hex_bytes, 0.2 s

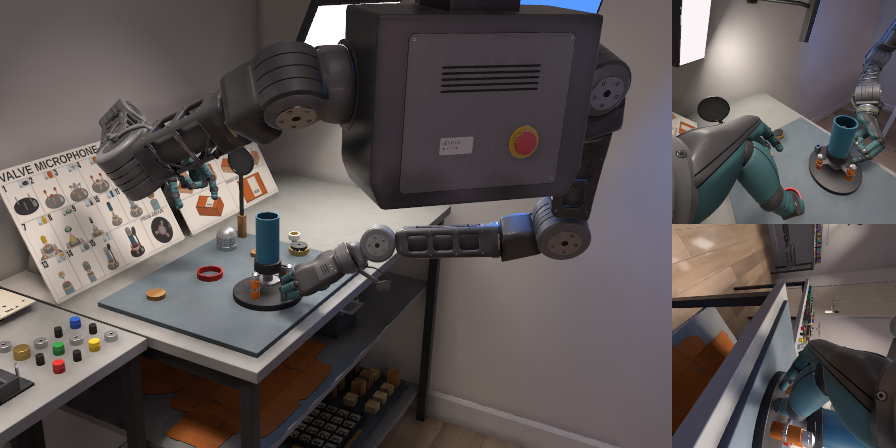R -76 701 1371, -58 62 53, -68 -2 -73, 5, tips 14 33 124, 15 61 125, 6 44 74, -10 40 66. L -285 535 1492, 32 88 -34, -73 0 -68, 49, tips 15 -3 124, 15 -91 125, 6 -44 74, -10 -40 66. Base. Camera 738, 1 37 93, 100 -3 0

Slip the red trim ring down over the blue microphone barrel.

800800800800800800F2580080D80980080080080080080080080080072D8278C18C78C768E7B4800800800800800800800800800800800800800800800
